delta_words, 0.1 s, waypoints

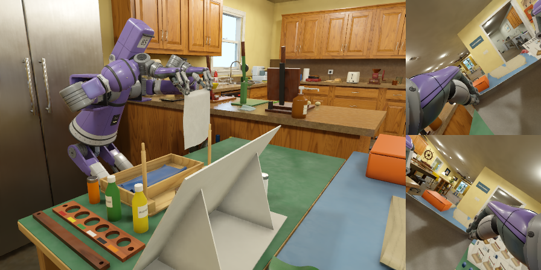R -68 110 1073, 49 84 -25, 75 -55 -38, 0, tips 14 41 126, 25 49 125, 7 51 127, -10 43 56. L 26 111 1262, 48 84 -25, -75 54 38, 0, tips 15 -41 126, 24 -50 126, 8 -49 127, -10 -43 56. Base. Camera 424, 0 26 97, 100 -1 0

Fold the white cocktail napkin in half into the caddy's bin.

R left 25 up 1 near 31 cw 2t502517494i497492497m498490495r500499500 L left 27 near 29 cw 2t501483494i498508497m498509495r500501500 B500500500
